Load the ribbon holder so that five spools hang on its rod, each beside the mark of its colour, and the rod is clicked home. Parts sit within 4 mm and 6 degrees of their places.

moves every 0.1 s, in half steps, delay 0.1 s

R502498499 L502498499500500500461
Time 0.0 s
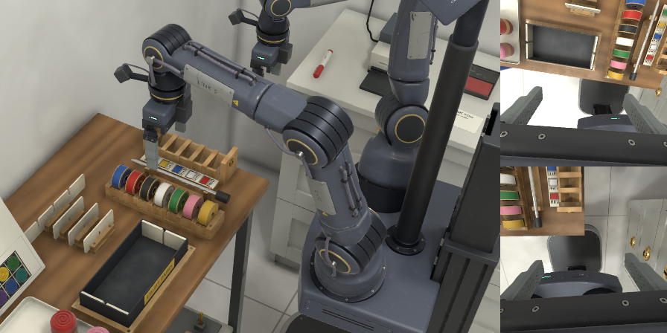C543 R532783624500600500538500593110e607715643 L482770554500600500538500593110e546716509

R507498508 L504508505
R512500524 L505522515501502502500
R520500544 L509546533502502506500
R528500562 L512570551502504508500
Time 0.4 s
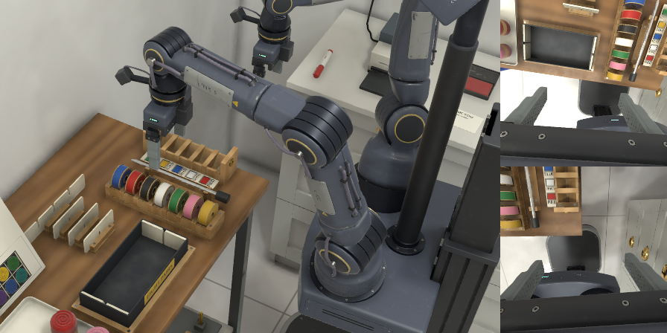C543 R533784627500600500538500593110e608715644 L482773556499600500539500592090e546716510

R534498573 L515588560504504507500
R535498577 L515594565504504507500
R533498576 L515594565505504509500
R533500578 L515596567505504509500
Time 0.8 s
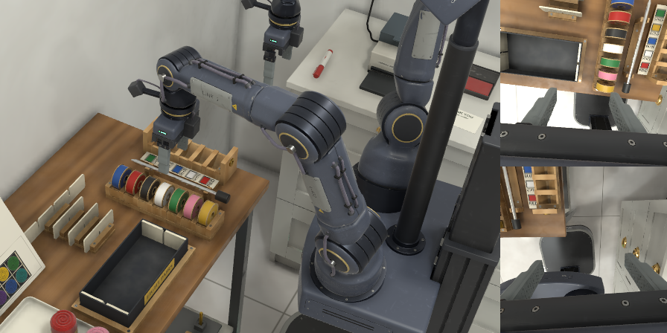C543 R539783642500600500538500593110e616715645 L484792569494600502541500591071e543717513

R532500574 L514594563505504509500
R535498575 L514598563505504509500
R529498564 L510600551505504509500
R525498551 L508604539
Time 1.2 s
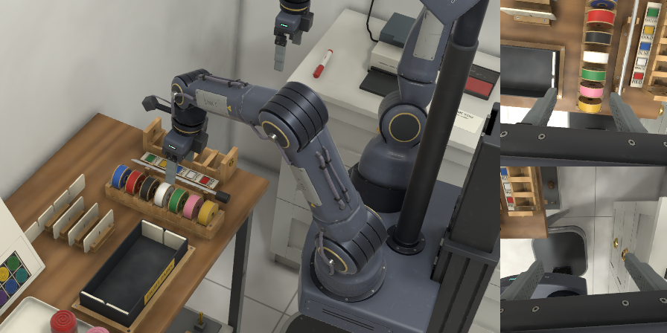C543 R547783659500600500538500593110e623716644 L487815583488599506544500590071e535720524

R514500529 L505588522
L503566510
R502498499 L503534501
L501512497
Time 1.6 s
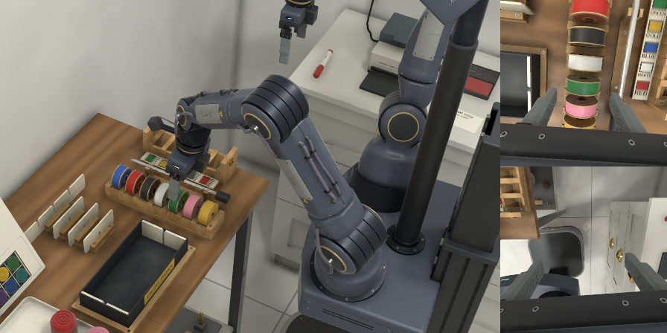C543 R548784663500600500538500593110e624716644 L488829586487599506544500590071e529723531

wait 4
R501498497
hold
L503498497
R501498497
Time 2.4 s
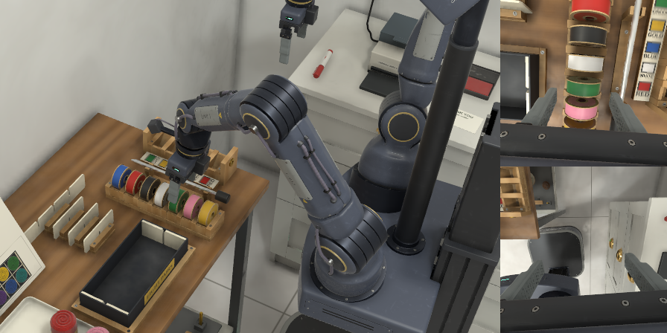C543 R548783663500600500538500593110e624716644 L488830586487599507544500590071e529723531

hold
hold
L498516501501502502500
L494532502
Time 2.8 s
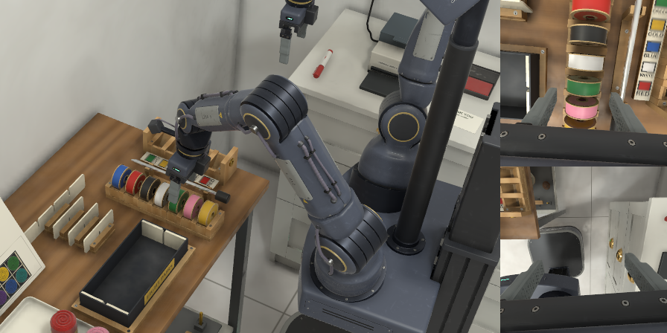C543 R548783663500600500538500593110e624716644 L488831586487599507545500589071e529723531

L494544502
L494544502
L498534501
L498520501500500500482
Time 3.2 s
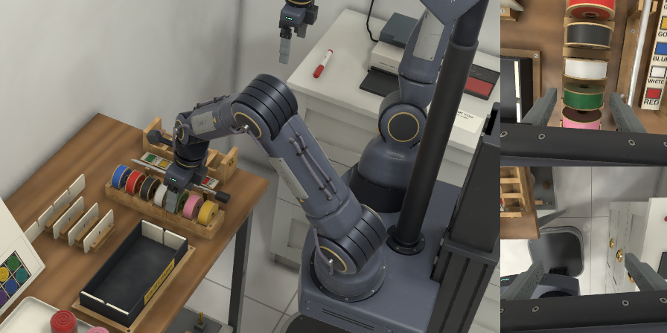C543 R548783663500600500538500593110e624716644 L486839587486599507545500589071e525726534

L500508500
L500502500
hold
hold
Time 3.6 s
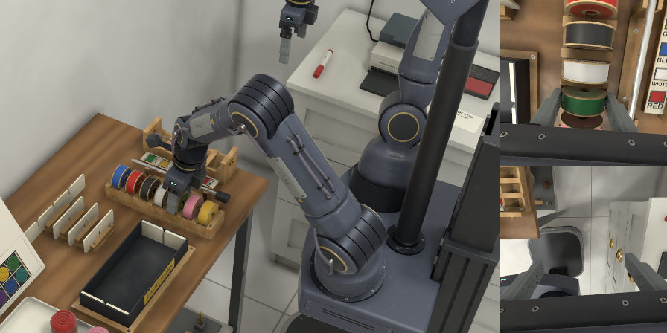C543 R548783663500600500538500593110e624716644 L486841587486599507545500589057e524727536

hold
L502500499500500500495
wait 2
L502482499
L502462499
L500428506
L497410518
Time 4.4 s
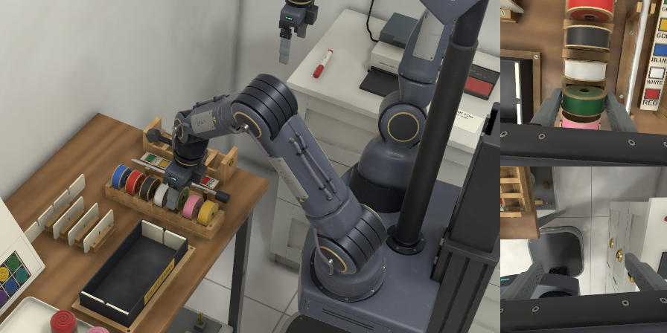C543 R548783663500600500538500593110e624716644 L486836587487599507545500589057e525726535

L489418550
L480442582
L477472604
L475490611
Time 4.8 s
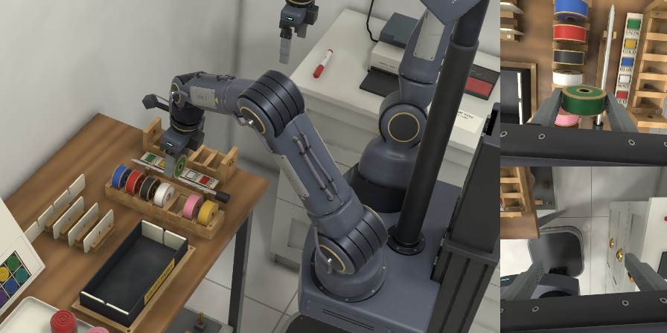C543 R548783663500600500538500593110e624716644 L483821599487599507545500589057e528724535

L475500613
R503498497 L475500613
L476500615
L476508609
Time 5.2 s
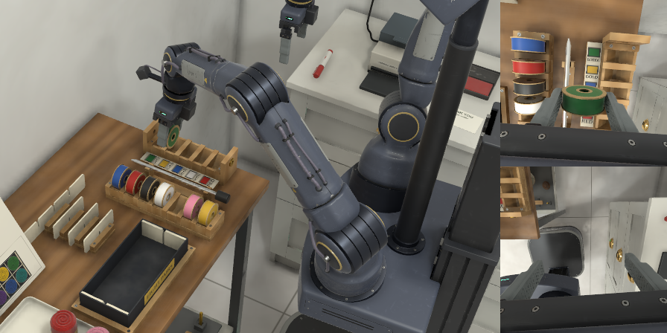C543 R548783663500600500538500593110e624716644 L477821626487599506545500589057e522737558

L478532595
L483556573
L490560541
L496546514
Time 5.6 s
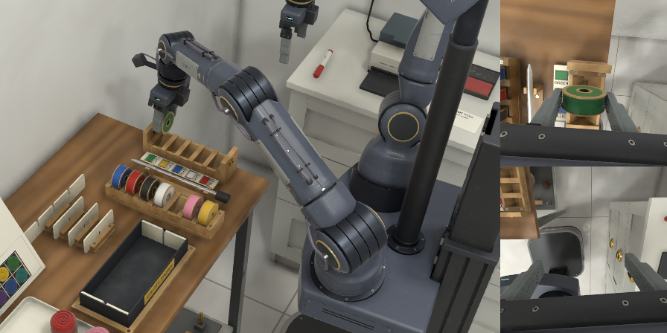C543 R548783663500600500538500593110e624716644 L473830642487599506545501589057e519751573

L497522499
hold
L499498498
hold
